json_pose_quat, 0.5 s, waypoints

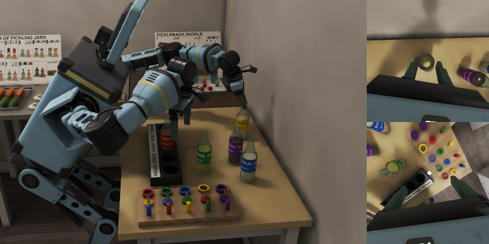R 452 -331 259, -1 0 -100, -33 -94 1, 110. L 724 67 171, 38 -5 -92, -14 -99 -1, 42. Base. Camera 466 -1449 861, -1 89 -46, 100 1 1
{"right": {"position": [0.452, -0.331, 0.259], "rotation": [0.003, 0.986, -0.168, -0.004], "gripper": 0.110}, "left": {"position": [0.724, 0.067, 0.171], "rotation": [0.010, 0.979, -0.068, 0.194], "gripper": 0.042}, "base": [0.000, 0.000, 0.000]}

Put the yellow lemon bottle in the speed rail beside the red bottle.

{"left": {"position": [0.722, 0.067, 0.175], "gripper": 0.000}}
